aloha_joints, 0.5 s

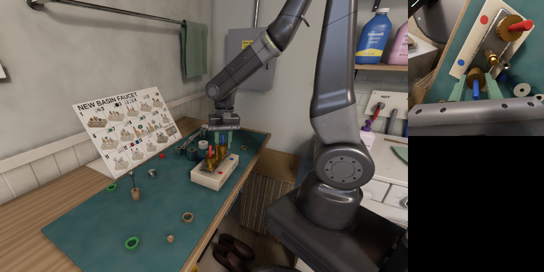R joints -28 22 109 0 49 56, 405 107 104, 0 0 -100, 48 88 0, 35. Torso joints 485. Base. Camera -89 521 441, 76 -50 -42, -55 -83 0
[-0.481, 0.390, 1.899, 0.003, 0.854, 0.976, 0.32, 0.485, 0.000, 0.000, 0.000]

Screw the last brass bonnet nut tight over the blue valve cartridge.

[-0.480, 0.391, 1.898, 0.003, 0.855, 1.120, 0.46, 0.485, 0.000, 0.000, 0.000]
